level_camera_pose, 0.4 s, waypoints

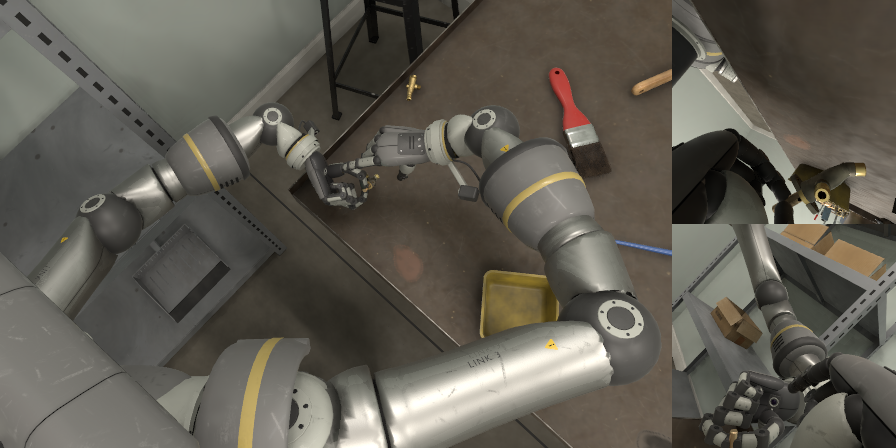R -72 756 330, -51 86 5, -86 -51 3, 60, tips 12 -10 103, 13 89 104, 5 36 63, -8 34 56, -18 33 50. L -85 798 316, 98 -2 -19, 16 -52 84, 0, tips 12 -33 90, 16 -44 91, 5 -37 53, -8 -36 47, -19 -35 43. Camera 875, -17 94 30, 98 18 0
R482689332449586505414449503060t500500500i500500500m500500500r500500500l500500500 L479700329598498481516448584000t500500500i500500500m500500500r500500500l500500500

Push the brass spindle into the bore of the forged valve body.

R483690331443582500419444483060 L478699326597492475517446582000t504484489i504517487
